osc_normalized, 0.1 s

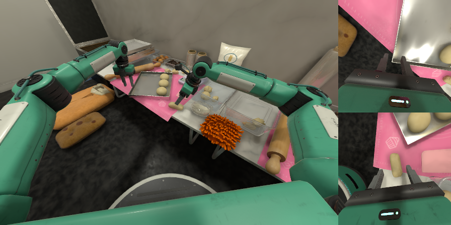R 610 -125 79, 19 37 -91, 88 -47 0, 65. L 794 171 77, 0 0 -100, -21 -98 0, 36. Camera 134 -10 474, 69 -8 -72, -12 -99 0

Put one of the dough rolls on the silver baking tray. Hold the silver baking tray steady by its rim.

[0.013, 0.019, -0.075, 0.000, 0.000, 0.000, -0.18, 0.003, 0.004, -0.061, 0.000, 0.000, 0.000, 0.35]
